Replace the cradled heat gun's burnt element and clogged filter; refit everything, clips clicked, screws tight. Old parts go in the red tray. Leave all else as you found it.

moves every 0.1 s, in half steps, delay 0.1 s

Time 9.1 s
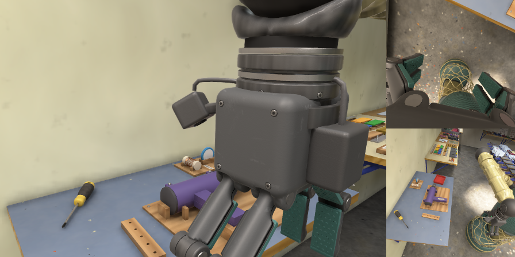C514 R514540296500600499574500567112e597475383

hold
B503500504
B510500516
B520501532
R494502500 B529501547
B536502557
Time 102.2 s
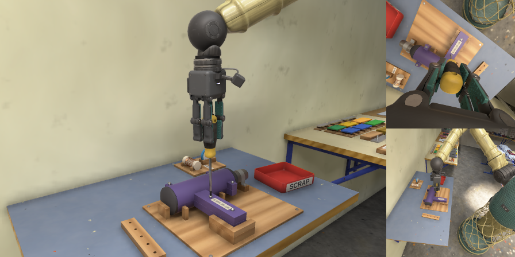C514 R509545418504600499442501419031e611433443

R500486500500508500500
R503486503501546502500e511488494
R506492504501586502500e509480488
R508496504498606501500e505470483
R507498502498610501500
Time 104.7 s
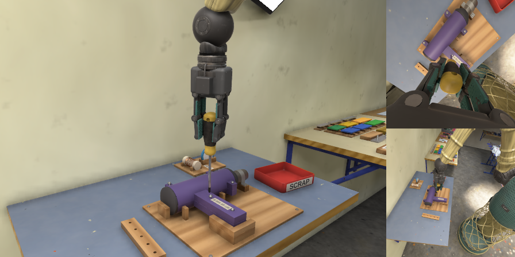C514 R509543414502600504578501437031e553382369

R494500508500614500500
R496498508501616502500
R499498509501616502500
R501500508500614500500e439524448
R501500508500604500500
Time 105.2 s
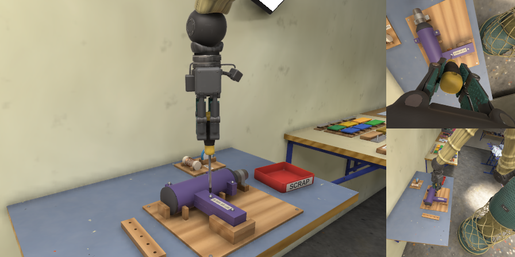C514 R508543417504600500482501402031e536387354

R503500508500584500500
R503500503500556500500
R502504499500524500500
R501508497
R500512500500500500500
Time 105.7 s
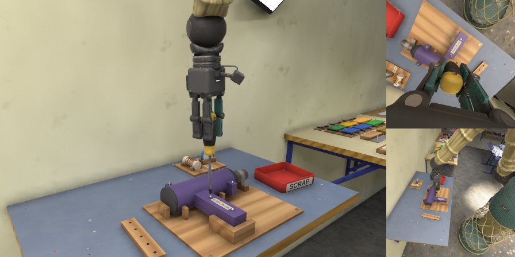C514 R508544418504600499442501419031e529391348

R500510500
hold
hold
R498504494500450500500
R497504491500400500500e556472554
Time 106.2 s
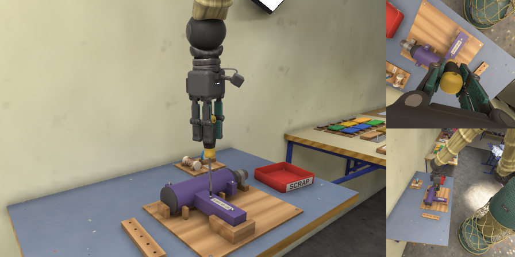C514 R508545417505600500453502412031e529391349

R499504490498380501500
R501504491498378501500
R503504490498376501500
R505504490499376503500
R507504491499376503500e579484578
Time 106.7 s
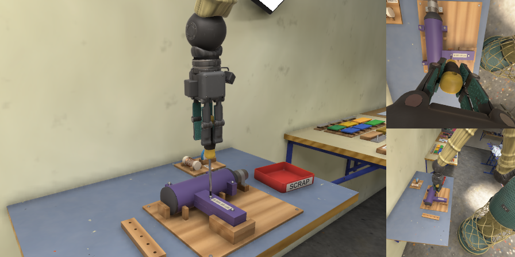C514 R508545414504600504558501419031e546384364

R508504493499376503500e582490581
R509504497498378501500e584496585
R510504499498378501500
R511504500498378501500
R511504502496376501500
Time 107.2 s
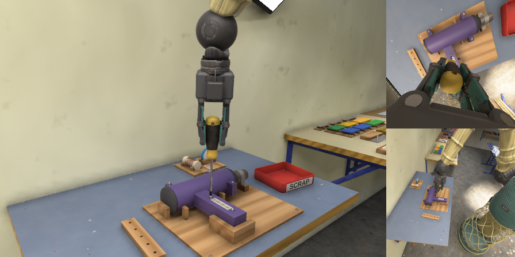C514 R511545413499600506599500517031e565383381

R510504505496376501500e605528609
R511504507497378499500e610540616
R508504510497378499500e611554620
R507504513497376499500
R505504513497376499500
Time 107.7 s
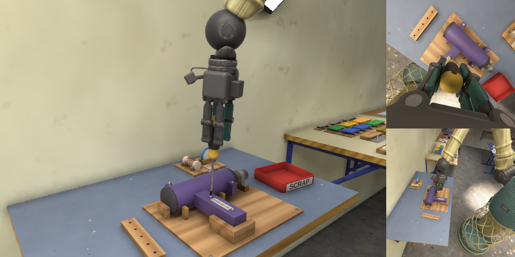C514 R514545415496600501527500596031e590392408

R500504513500378500500e590584604
R498506511500380500500
R494506513500382500500
R491506510500386500500e547582566
R488506508500386500500e536578559
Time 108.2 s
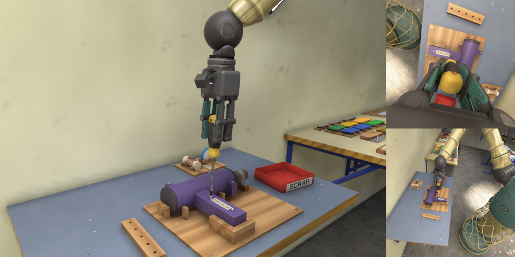C514 R513545418498600496428501569031e609413430

R489506506500388500500e524570549
R489506504501390502500e514560540
R487506500501388502500e508554533
R487506498503388501500e502548529
R488506496501388502500e501544525
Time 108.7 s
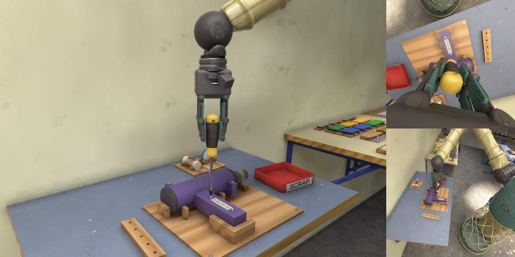C514 R510544419503600496403502474031e612427439

R490506495501386502500e499538522
R491504493501398502500e498532518
R494504496501440502500
R496504499501478502500
hold
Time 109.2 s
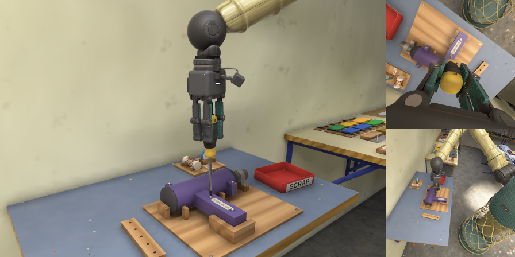C514 R509544418505600498441501419031e611433443

hold
R498494501501500502500
R500480500501508502500
R503464503501546502500
R507454502501588502500e524466479
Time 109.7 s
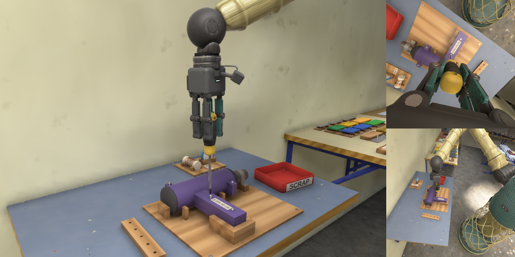C514 R509541419504600498431501428031e613431442

R508456499501608502500e523458475
R510466499500612500500e517452471
R513476495498614501500e511446464
R516484492498614501500e507442459
R517490488500612500500e498434452
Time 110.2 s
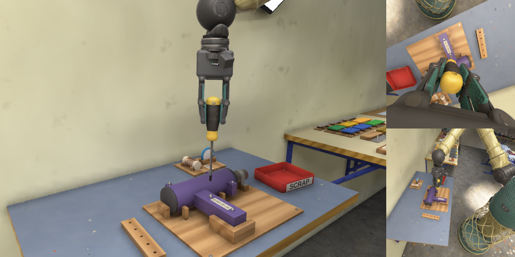C514 R512533418499600495403500523031e618418433

R515494484500612500500e487428445
R516498479498612501500e478424438
R516498479498614501500e470418428
R515498478498616501500e457416416
R514496474498616501500e442414404
